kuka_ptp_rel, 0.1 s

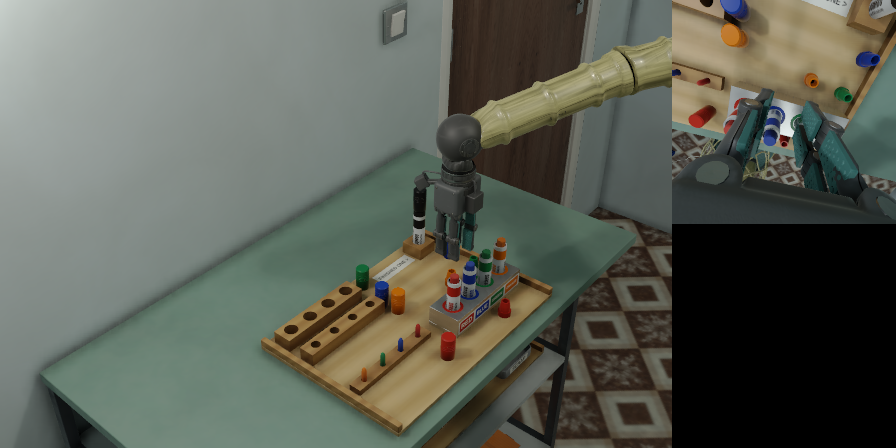R joints 108 44 66 104 101 76 -121, 742 -186 151, -1 0 -100, -5 -100 0, 34. Torso joints 652. Camera 42 979 1105, 54 -63 -56, -77 -64 -3

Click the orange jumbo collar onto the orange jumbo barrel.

PTP_REL {A1 -0.94, A2 0.31, A3 -0.58, A4 -1.32, A5 -0.57, A6 -0.83, A7 -1.53}
